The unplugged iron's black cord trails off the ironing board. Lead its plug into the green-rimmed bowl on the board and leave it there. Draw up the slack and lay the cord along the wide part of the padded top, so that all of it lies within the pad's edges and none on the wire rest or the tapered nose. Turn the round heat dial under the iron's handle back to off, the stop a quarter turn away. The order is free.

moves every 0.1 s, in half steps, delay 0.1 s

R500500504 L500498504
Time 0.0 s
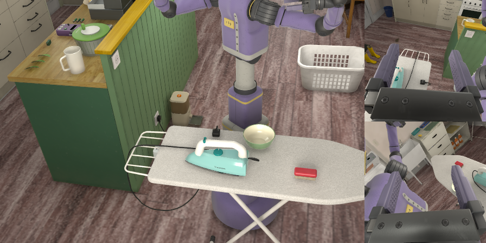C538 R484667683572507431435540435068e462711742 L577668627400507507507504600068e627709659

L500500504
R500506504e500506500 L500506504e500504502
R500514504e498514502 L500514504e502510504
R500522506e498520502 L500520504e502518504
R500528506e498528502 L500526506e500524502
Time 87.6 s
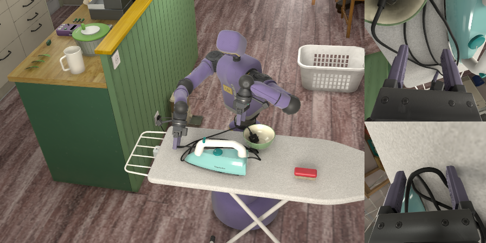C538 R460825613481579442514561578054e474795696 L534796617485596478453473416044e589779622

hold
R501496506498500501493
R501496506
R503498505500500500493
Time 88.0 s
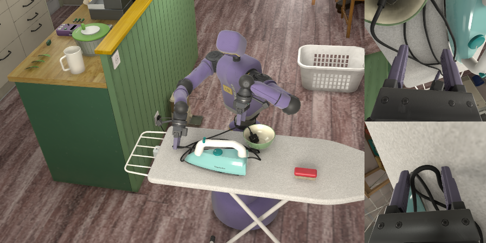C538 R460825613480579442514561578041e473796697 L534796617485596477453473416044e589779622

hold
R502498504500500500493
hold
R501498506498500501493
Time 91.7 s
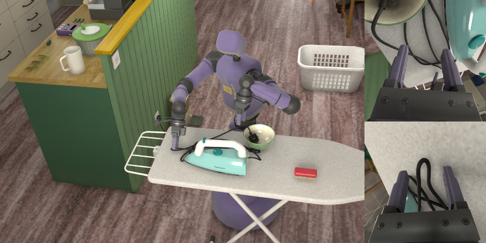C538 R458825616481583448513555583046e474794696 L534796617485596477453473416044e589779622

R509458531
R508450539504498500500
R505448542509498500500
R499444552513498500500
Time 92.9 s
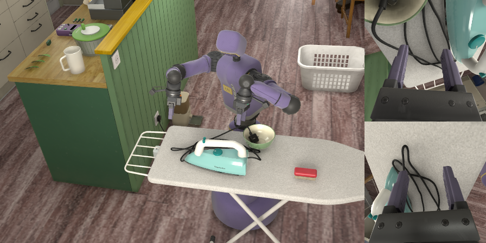C538 R456798639482593469507533594046e466779705 L534796617485596477453473416044e589779622

hold
hold
hold
hold
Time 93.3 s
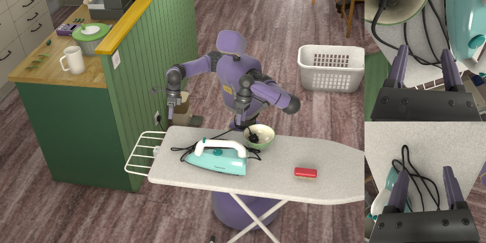C538 R456798639482593469507533594046e466778705 L534796617485596477453473416044e589779622

hold
hold
hold
hold
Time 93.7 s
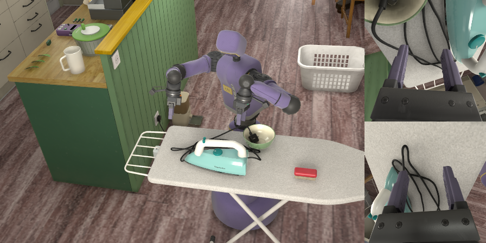C538 R456798639482593469507533594046e466778705 L534796617485596477453473416044e589779622

done
